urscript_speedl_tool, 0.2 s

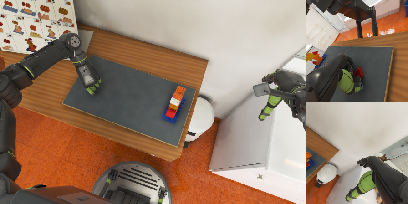R 310 499 207, 0 100 0, 32 0 95, 96, tips 15 -12 123, 21 106 124, 4 106 125, -13 107 122, -28 104 102. L -282 802 382, 0 100 1, -46 -1 89, 9, tips 17 -29 105, 18 -62 106, 6 -43 72, -10 -40 64, -21 -39 58. Base. Camera 1563, 0 93 36, 100 0 0

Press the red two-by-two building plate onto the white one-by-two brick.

speedl(in_tool([0.000, 0.000, 0.000, 0.00, 0.00, 0.00]), a=5) # right
rq_move(0) # right
set_thumb([0.000, 0.000, 0.000]) # right
set_index([0.000, 0.000, 0.000]) # right
set_middle([0.000, 0.000, 0.000]) # right
set_ring([0.000, 0.000, 0.000]) # right
set_little([0.000, 0.000, 0.000]) # right
speedl(in_tool([0.001, -0.001, 0.003, 0.00, 0.00, 0.00]), a=5) # left
rq_move(255) # left
set_thumb([0.003, -0.006, -0.001]) # left
set_index([0.004, 0.010, -0.001]) # left
set_middle([0.000, 0.000, -0.010]) # left
set_ring([0.000, 0.000, -0.009]) # left
set_little([0.002, -0.004, -0.009]) # left
set_base([0.000, 0.000, 0.00])
